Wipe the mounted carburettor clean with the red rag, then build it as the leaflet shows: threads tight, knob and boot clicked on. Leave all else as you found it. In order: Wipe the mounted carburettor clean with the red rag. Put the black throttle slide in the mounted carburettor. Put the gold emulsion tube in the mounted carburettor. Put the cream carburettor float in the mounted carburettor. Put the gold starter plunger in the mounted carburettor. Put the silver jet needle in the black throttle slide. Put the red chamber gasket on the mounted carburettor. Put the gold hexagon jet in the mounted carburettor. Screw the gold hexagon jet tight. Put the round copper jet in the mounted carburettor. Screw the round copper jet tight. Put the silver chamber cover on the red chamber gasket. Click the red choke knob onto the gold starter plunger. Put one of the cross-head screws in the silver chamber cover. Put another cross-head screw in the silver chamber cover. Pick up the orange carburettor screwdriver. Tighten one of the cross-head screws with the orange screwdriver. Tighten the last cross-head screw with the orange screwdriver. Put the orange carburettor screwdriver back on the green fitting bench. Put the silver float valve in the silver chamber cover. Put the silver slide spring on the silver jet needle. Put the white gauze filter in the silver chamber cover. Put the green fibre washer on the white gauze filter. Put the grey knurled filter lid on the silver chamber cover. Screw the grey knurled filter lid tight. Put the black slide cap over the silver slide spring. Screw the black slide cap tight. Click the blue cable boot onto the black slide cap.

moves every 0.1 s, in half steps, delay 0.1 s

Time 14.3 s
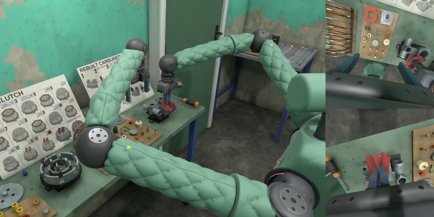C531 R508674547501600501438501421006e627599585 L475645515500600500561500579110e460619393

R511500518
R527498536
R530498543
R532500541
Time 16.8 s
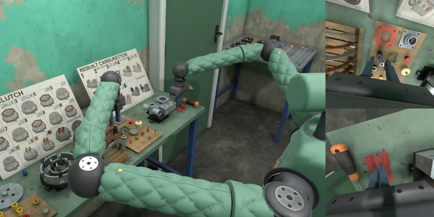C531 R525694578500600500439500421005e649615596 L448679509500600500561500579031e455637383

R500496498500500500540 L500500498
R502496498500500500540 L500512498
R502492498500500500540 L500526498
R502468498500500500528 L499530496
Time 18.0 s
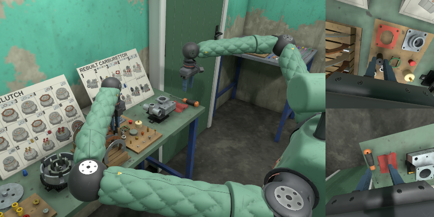C531 R542664580500600500439500421048e671608593 L447686509500600500561500579021e454641383

R584444505
R568454504
R547466502e528502497
R524480500
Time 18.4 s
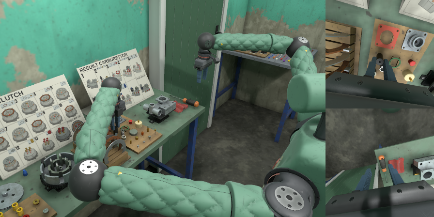C531 R558654582500600500439500421048e685610592 L447686509500600500561500579021e454641383

hold
hold
hold
hold
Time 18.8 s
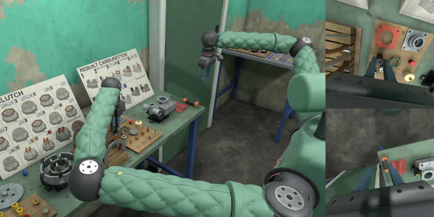C531 R560653582500600500439500421048e686610592 L447686509500600500561500579021e454641383

R499496494
R496498491498500502500
R493500485495500505500
R490500477491500508500e492502501
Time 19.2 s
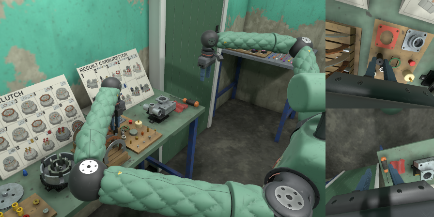C531 R559653581498600498439498421048e686610592 L447686510500600500561500579021e454641383

R485500470488498510500e492500501
R479500463484498513500e492502503
R476500457480500516500e494504503
R473498452477500518500e494506503
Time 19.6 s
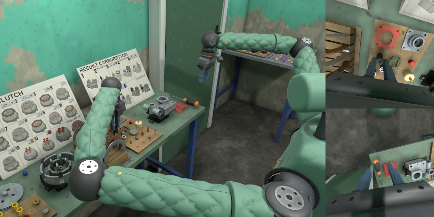C531 R555654573489599487441483421048e687610592 L447686509500600500561500579021e454641383

R470494444475502521500e497510505
R467488441472502523500e497510505
R465484437468504526500e499510504
R462478436466506526500e501510504
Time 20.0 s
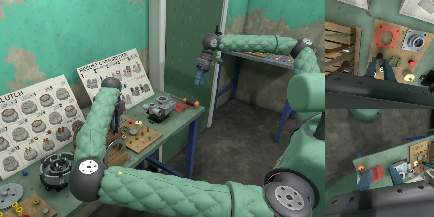C531 R548652561473591467444458429048e689612593 L447686509500600500561500579021e454641383

R462470436462510527500e501512504
R461462440460512527500e501514504
R459454442459514530500e501514504
R458448448459518530500e501514504
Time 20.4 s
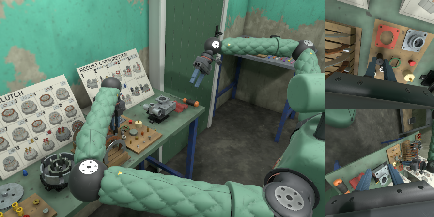C531 R539645549453571447450429450048e691614593 L447686509500600500561500579021e454641383

R458440457454522528500e503514506
R462438470454526526500e505518505
R462438482454530524500e505514503
R465438496453532522500e503516504
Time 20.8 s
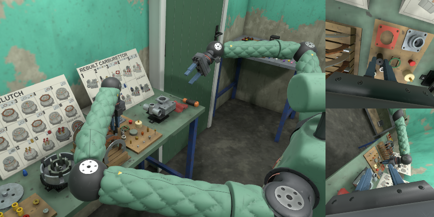C531 R531633542431539439460409487048e694617593 L447686509500600500561500579021e454641383

R467440510453534519500e503518506
R470444524450540517500e503522506
R474452535451542513500e505520505
R481462544453544508500e505518503
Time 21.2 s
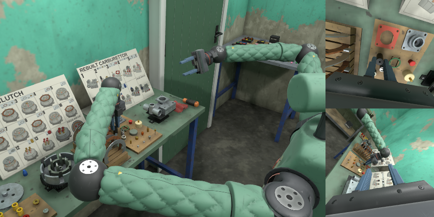C531 R524621547412510453473408530048e697619593 L447686509500600500561500579021e454641383

R487470553452544504500e505518503
R494482558451544500500
R501492561451546497500
R508504557450546493500e503516504
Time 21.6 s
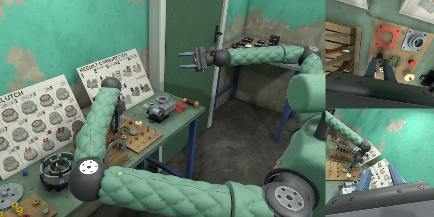C531 R522618560401498483490427567048e701622592 L447686509500600500561500579021e454641383

R516512554450544491500
R524524553449542489500
R530532545451542488500e502512502
R535538538455540486500e505514503
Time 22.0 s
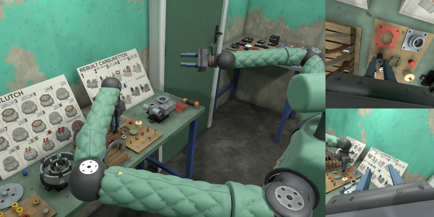C531 R527624572401506515511457590048e704624592 L447686509500600500561500579021e454641383

R538544532459536485500
R543550527460536483500
R546552518464534482500
R547550512468532481500
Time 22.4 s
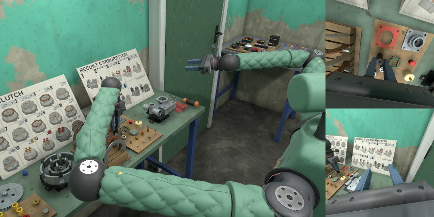C531 R536635579410526535532482593048e707626591 L447686509500600500561500579021e454641383

R546548506470528481500
R547546502475526482500
R546542498477524484500
R544540496479522483500
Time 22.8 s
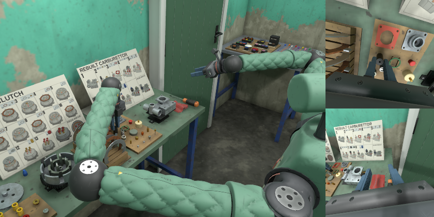C531 R546646580423545545548496587048e709627591 L447686509500600500561500579021e454641383

R540534495483518485500
R535528492485516486500
R531522492490512488500
R525516494492510489500
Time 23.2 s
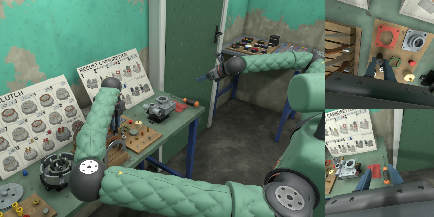C531 R554653579434558548558500581048e710628591 L447686509500600500561500579021e454641383

R519510495495508493500
R511504494495504497500
R505500495498502498500
hold
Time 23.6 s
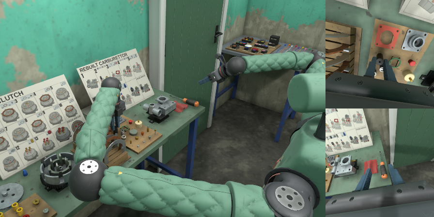C531 R557655579438561548561500579048e711628590 L447686509500600500561500579021e454641383

hold
R500496498 L500496498
L500490498
L502480500
L514462508
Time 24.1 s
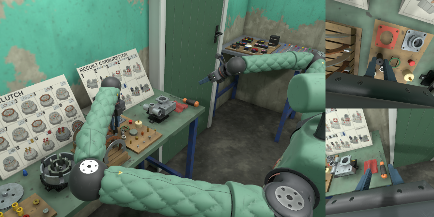C531 R556655579438562548561500579048e711628590 L447685510501600500561500579021e454641384

L530450521
L554450541e511472553
L573456558
L581458565
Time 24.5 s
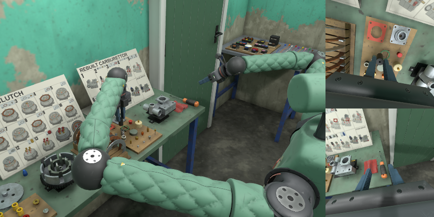C531 R557655579438562548561500579048e711628590 L458675519500600500561500579021e456634393

L581460565
L582460563
L582460563
L583458565
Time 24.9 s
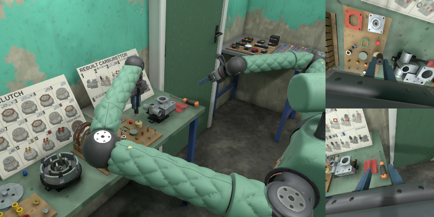C531 R556655579438562548561500579048e711628590 L476667533500600500561500579021e461630409

L578464561
L566480549e528488568
Re491506506 L542498531e521496547
L519504513
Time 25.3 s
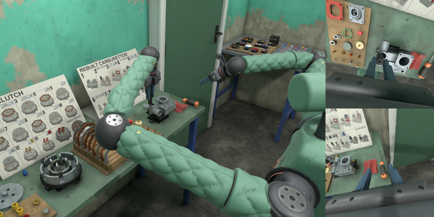C531 R557655579438562548561500579048e710628591 L489663545500600500561500579021e466626421

hold
hold
hold
hold
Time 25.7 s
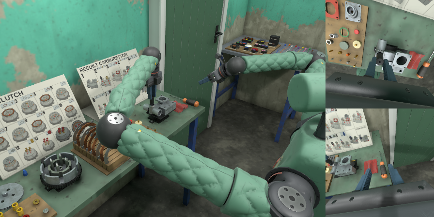C531 R556655579438562548561500579048e710628591 L490663545501600500561500579021e466626422

hold
hold
L502496498
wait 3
L501500496
L501504496
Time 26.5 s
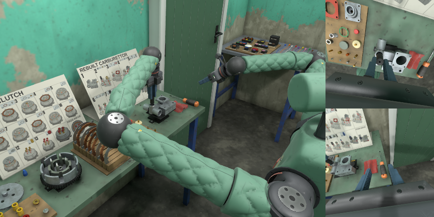C531 R557655579438562548561500579048e710628591 L490663545500600500561500579021e466626422

L499508496
L500508498
L500508498
L501508496
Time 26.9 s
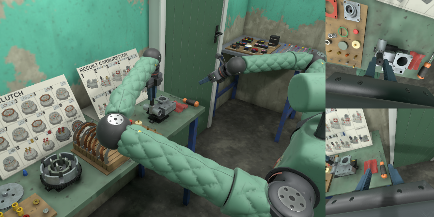C531 R556655579438562548561500579048e710628591 L490666545500600500561500579021e466627422

L501508496
L500508498
L500508498
L502508498
